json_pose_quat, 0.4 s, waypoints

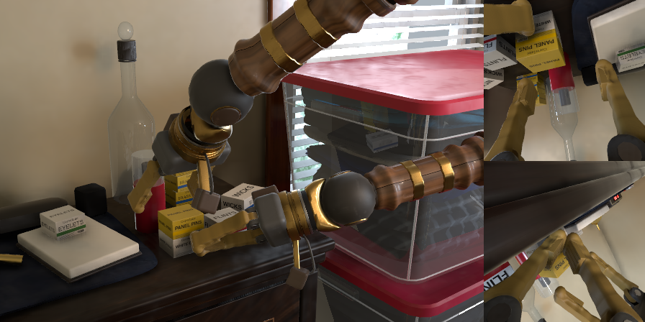R 585 317 24, 52 80 -31, -47 57 67, 0. L 622 347 92, 65 2 -76, -3 100 0, 74. Camera -32 659 368, 79 -53 -31, -55 -83 0
{"right": {"position": [0.585, 0.317, 0.024], "rotation": [0.369, -0.084, 0.806, 0.455], "gripper": 0.000}, "left": {"position": [0.622, 0.347, 0.092], "rotation": [0.346, -0.015, 0.938, 0.007], "gripper": 0.074}}

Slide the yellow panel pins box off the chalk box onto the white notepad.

{"right": {"position": [0.584, 0.318, 0.024], "gripper": 0.001}, "left": {"position": [0.608, 0.325, 0.091], "rotation": [0.342, -0.002, 0.940, -0.003]}}
